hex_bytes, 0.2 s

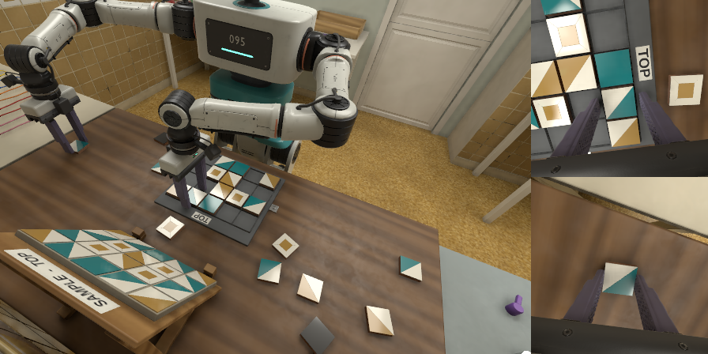R -556 536 622, 0 100 0, 25 0 97, 47. L -148 528 437, 0 100 0, -42 0 -91, 62. Base. Camera 555, 6 71 70, 100 -9 0

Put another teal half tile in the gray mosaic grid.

800800800800800800B52800800800800800800844800800800
